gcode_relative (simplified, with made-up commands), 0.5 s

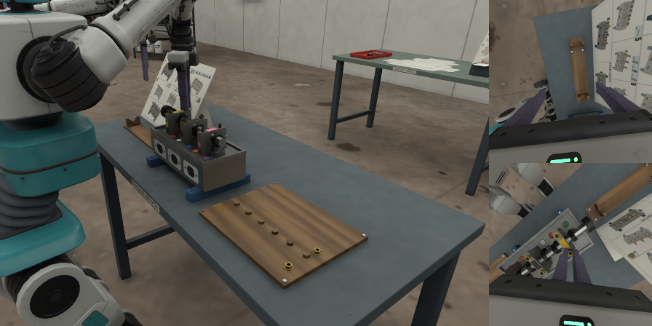R 475 33 179, 0 0 -100, 81 59 0, 12. L 443 324 215, 0 0 -100, 99 -15 0, 128. Base. Camera -178 -865 504, 65 63 -43, 70 -71 1

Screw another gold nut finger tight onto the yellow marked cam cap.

T1 G91 G1 X0.7 Y0.6 Z-0.1 A-0.1 B-0.1 C-26.0 S27.1
